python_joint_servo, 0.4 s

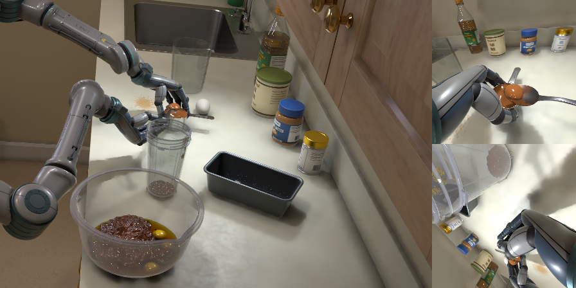R joints 63 10 114 96 -9 89 18, 633 127 101, 90 42 7, 13 -11 -99, 0, tips 15 41 122, 22 52 120, 4 50 123, -12 55 117, -27 63 107. L joints 119 58 47 90 -102 -36 100, 694 300 35, 32 -41 -85, -85 -53 -7, 59, tips 16 -9 123, 22 -84 123, 4 -83 123, -13 -75 119, -28 -75 107. Torso joints 765. Camera 393 -1357 916, 22 84 -49, 98 -17 14
right.servo_j([1.098, 0.177, 1.994, 1.671, -0.163, 1.562, 0.306])
right.gripper.move(0.000)
right.move_thumb(0.015, 0.041, 0.122)
right.move_index(0.022, 0.052, 0.120)
right.move_middle(0.004, 0.050, 0.123)
right.move_ring(-0.012, 0.055, 0.117)
right.move_little(-0.027, 0.063, 0.107)
left.servo_j([2.082, 1.010, 0.820, 1.575, -1.777, -0.622, 1.739])
left.gripper.move(0.059)
left.move_thumb(0.016, -0.009, 0.123)
left.move_index(0.022, -0.084, 0.123)
left.move_middle(0.004, -0.083, 0.123)
left.move_ring(-0.013, -0.075, 0.119)
left.move_little(-0.028, -0.075, 0.107)
torso.move(0.765)

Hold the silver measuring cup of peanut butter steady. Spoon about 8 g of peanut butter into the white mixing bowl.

right.servo_j([1.097, 0.177, 1.994, 1.671, -0.163, 1.560, 0.307])
right.gripper.move(0.001)
right.move_thumb(0.020, 0.078, 0.098)
right.move_index(0.019, 0.035, 0.112)
right.move_middle(0.007, 0.028, 0.107)
right.move_ring(-0.012, 0.054, 0.117)
left.servo_j([2.080, 1.009, 0.820, 1.574, -1.784, -0.619, 1.744])
left.gripper.move(0.044)
left.move_thumb(0.015, -0.019, 0.121)
left.move_index(0.021, -0.071, 0.123)
left.move_middle(0.004, -0.080, 0.122)
left.move_ring(-0.013, -0.073, 0.119)
